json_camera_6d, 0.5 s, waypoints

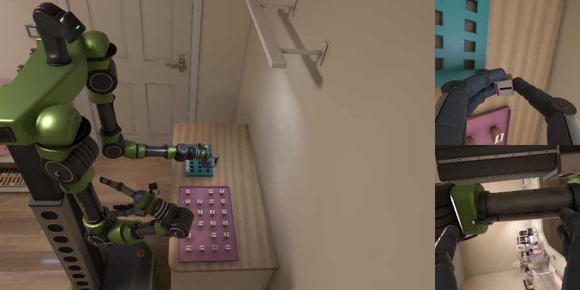R -335 161 988, -97 -14 17, 1 74 67, 126, tips 0 -75 146, 12 74 147, -12 74 147. L -24 103 1793, 47 42 78, 86 -42 -29, 11, tips 0 14 144, 12 -11 145, -12 -18 146. Base. Camera 1410, 10 -72 -69
{"right": {"position": [-0.335, 0.161, 0.988], "rotation": [0.224, -0.657, 0.720, 0.009, 0.740, 0.672], "gripper": 0.126, "thumb": [0.000, -0.075, 0.146], "index": [0.012, 0.074, 0.147], "middle": [-0.012, 0.074, 0.147]}, "left": {"position": [-0.024, 0.103, 1.793], "rotation": [-0.211, -0.806, 0.553, 0.860, -0.422, -0.287], "gripper": 0.011, "thumb": [0.000, 0.014, 0.144], "index": [0.012, -0.011, 0.145], "middle": [-0.012, -0.018, 0.146]}, "base": [0.000, 0.000, 0.000]}

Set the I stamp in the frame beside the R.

{"right": {"position": [-0.335, 0.161, 0.989], "rotation": [0.224, -0.657, 0.720, 0.008, 0.740, 0.673], "gripper": 0.126, "thumb": [0.000, -0.075, 0.146], "index": [0.012, 0.074, 0.147], "middle": [-0.012, 0.074, 0.147]}, "left": {"position": [-0.052, 0.025, 1.889], "rotation": [-0.032, -0.789, 0.614, 0.999, -0.014, 0.034], "gripper": 0.000, "thumb": [0.000, 0.004, 0.140], "index": [0.012, -0.010, 0.144], "middle": [-0.012, -0.003, 0.141]}, "base": [0.000, 0.000, 0.000]}
